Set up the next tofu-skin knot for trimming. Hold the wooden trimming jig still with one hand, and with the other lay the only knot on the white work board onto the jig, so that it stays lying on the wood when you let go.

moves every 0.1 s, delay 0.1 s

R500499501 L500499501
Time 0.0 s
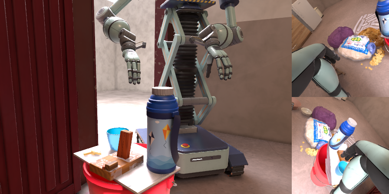C510 R489515472500600500523500403096t515488623i521606624m504606625r487607622e444432561 L577510471500600500476500597096t515512623i521394624m504394625r487393622e626457558

hold
Ri501500500r500489501
Ri502500500m501500500r500458494
Rm502500500r502436467
Rm502500500r503447447
Ri501500500r502475456
Rr501496477
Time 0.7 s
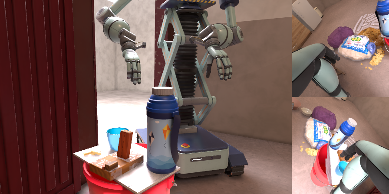C510 R489515472500600500523500403096t515488623i523605624m505606625r488552605e444432561 L577510471500600500476500597096t515512623i521394624m504394625r487393622e626457558

Rr500499493
Rr500500495
Rr500501496 Lt507496501i500497499m500499500
Lt537474501i501491496m500491499r500496499
Lt558443487i503475486m500478495r499487495
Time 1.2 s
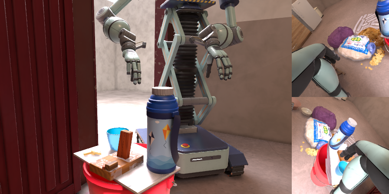C510 R489515472500600500523500403096t515488623i524605624m506606625r490540567e444432561 L577510470500600500476500597096t516511623i521394624m504394625r487393622e626457558

Lt552417467i505469479m500461482r497472485
Lt512410453i505469475m500464479r495469480
Lt487436463m500480487
Li501494493m501491492r498488489
Lt487489495m501496496
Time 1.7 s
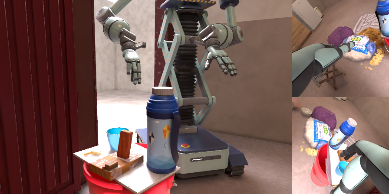C510 R489515472500600500523500403096t515488623i524605624m506606625r490540566e444432561 L577510470500600500476500597039t572409581i526358599m504351606r483360603e626457558

Ri500498501 Lt492495498i500499499
R499495496499502500500t500504501i500493501m500496500 L497496500499502500500i500499499m500498498r500499499
R499488488499505499500t500507501i500490501m500493500 L491492498498505500500t496498499i500499499
R499479477499509498500t500510501i500489500m500490500 L484487495497510501500i500499498
R498472467498512498500t500510501i500490500m500489500 L477482492496514501500
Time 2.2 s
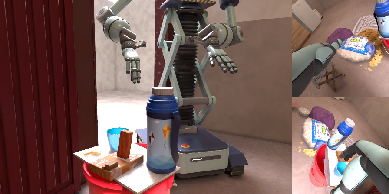C510 R489513469501600499520499402094t515491624i524598626m506603625r490540566e444433560 L575509470500600499479501598029t556397575i527358599m505347602r483355598e626457557

R498467461497514497500t500511500i500490500m500489500 L473479491495516501500i500499499
R498464458497516497500t500511500i500489500m500489500 L471477490495517502500i500500499
R498463458497516497500t500511500i500489500m500489500 L471477490494517502500
R498463457497516497500t500510500i500490500m500489500 L471476490494518502500i500499498
R498463457497516497500t500511500i500496500m500489500 L470476490494518502500e499487475
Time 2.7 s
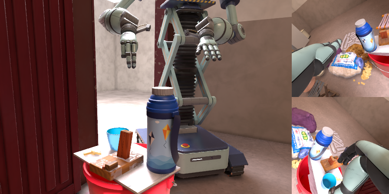C510 R488497449505600495494495400061t515508624i524582626m506586625r490540566e450438551 L562499464496600491507510599028t555396575i526359599m505347602r483355598e626454551

R498464458497516497500t500503500i500497500m500495500 L471476489495517502500e499485473
R498464457497516497500t500503500m500496500 L471477489495517501500i500499499e497485473
R498464457497516498500t500499500m500499500 L471477490495518501500e496485474
R498464458497516498500t500508499i500496499m500496499r500500499 L472477490494518502500e496483474
R498463459497516497500t500501500i500499500m500499500r500499500 L471476490494517502500e497479471
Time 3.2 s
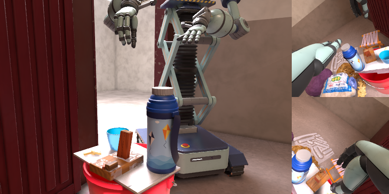C510 R487478425508599488465492407045t515516625i524576626m506576625r490540566e461442533 L546487458490598484538519590029t555396575i527357597m505347602r483355598e625448540

R498464460497515497500t500503500i500498500m500498500r500499500 L472478490495516502500e500472465
R498467462497514498500t500499500i500501500m500501500r500500501 L474480491495516502500e503466461
R498473469497512498500i500501500 L480483493496513501500e502466466
R499480479498509499500 L486488496498509501500e500474476
R499489490499505499500 L492492499499505501500e498484486
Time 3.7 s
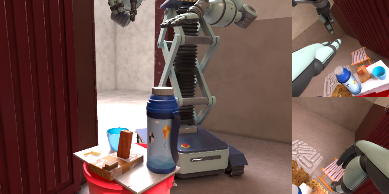C510 R486461404509598481442490419041t515519624i524575625m506575625r490540566e473438512 L532476452482596478561528574030t555396575i527357597m505347602r483355598e626435524

R499495497499502500500
hold
hold
L500500501
R500499501
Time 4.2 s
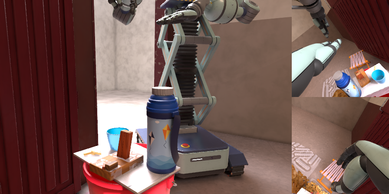C510 R486459401508598480438489422041t515518624i524575625m506575625r490540566e475437509 L530474451480596478564529571030t555396575i527357597m505347602r483355598e626432521

hold
R500501502 L500501502
R500505502e505503493 L500505502e498503497
R500509502e505508492 L500510502e498508497
R499513501e506513492 L500514502e498512496
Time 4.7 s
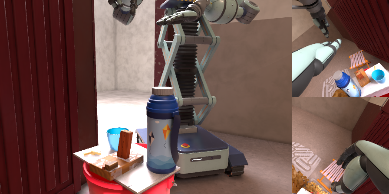C510 R487460401508598480438489422041t515518624i524575625m506575625r490540566e475437509 L530475451480596478564530571030t555396575i527357597m505347602r483355598e626433522

R499516501e506515492 L500516502e498514496
R500520501e506518493 L500520502e498517497
R500523502e507520494 L500523502e497519498
R499524502e507520494 L499525501e496520499
R499524501e507520494 L499524501e497519498
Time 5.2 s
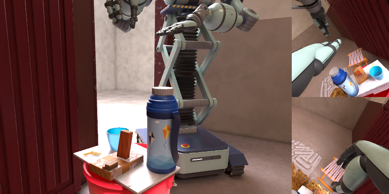C510 R487470401508598480438489422041t515518624i524575625m506575625r490540566e475447509 L530485451480596478564529571030t555396575i527357597m505347602r483355598e626443522

R500521501e507520493 L500521502e498519497
R500520501e507520493 L500521502e499519497
R500520502e506520493 L500521501e498519498
R500521502e506519494 L500521501e498519498
R500520501e506519494 L500519502e498518498
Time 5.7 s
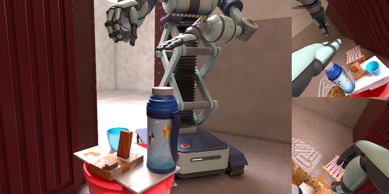C510 R486482401508598480438489422041t515518624i524575625m506575625r490540566e475459509 L530498451480596478564529571030t555396575i527357597m505347602r483355598e625454522

R500519501e506518493 L500519502e499518497
R500519501e506519493 L500520501e498518497
R499521502e506520494 L500522501e498519498
R499521501e506520494 L500521502e498519498
R500520501e506519494 L500519502e498518498
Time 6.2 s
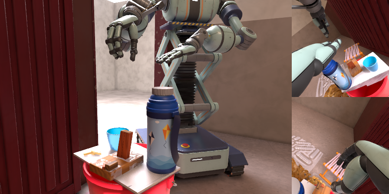C510 R486493401508598480438489422041t515518624i524575625m506575625r490540566e475470509 L530509451480596478564529571030t555396575i527357597m505347602r483355598e625465522

R500519501e506519494 L500520502e498518498
R500519502e506519494 L500520501e498518498
R500519502e505519494 L499519501e498518497
R500521501e505520494 L499520501e498519497
R499522501e506521494 L500522502e498520498
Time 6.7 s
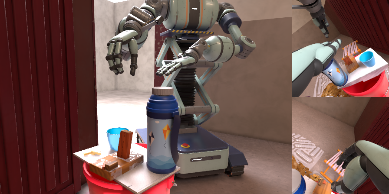C510 R486504401508598480438489422041t515518624i524575625m506575625r490540566e475481509 L530520451480596478564529571030t555396575i527357597m505347602r483355598e625476522

R499521501e506520495 L500521502e499520498
R500521502e505520495 L500521502e498520498
R500520501e505520495 L500521501e498519498
R500521501e506520495 L500522501e498520498
R500520501e506520495 L500521501e498520498
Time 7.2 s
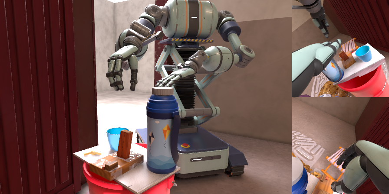C510 R486516401508598480438489422041t515518624i524575625m506575625r490540566e475492509 L530532451480596478564529571030t555396575i527357597m505347602r483355598e625488522

R500520501e505520495 L500519501e499519498
R500519501e505520495 L500519501e499519498
R500521501e505520495 L500521502e498520498
R500521501e505520495 L500522502e498520499
R499519501e505519495 L500519501e498519498
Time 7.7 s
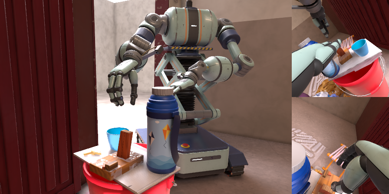C510 R487527401508598480438489422041t515518624i524575625m506575625r490540566e475504509 L530543451480596478564529571030t555396575i527357597m505347602r483355598e625499522

R499518501e504519495 L500518501e499519498
R500518502e504520495 L500517501e499519497
R500515501e504519495 L500515501e500517497
R500510501e504513495 L500510501e499512497
R500505501e504506495 L500506502e499506498
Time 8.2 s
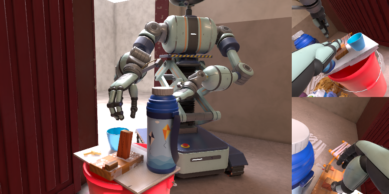C510 R486537401508598480438489422042t515518624i524575625m506575625r490540566e475514509 L530553451480596478564529571030t555396575i527357597m505347602r483355598e626510521

Re505501496
L500501501
hold
hold
hold
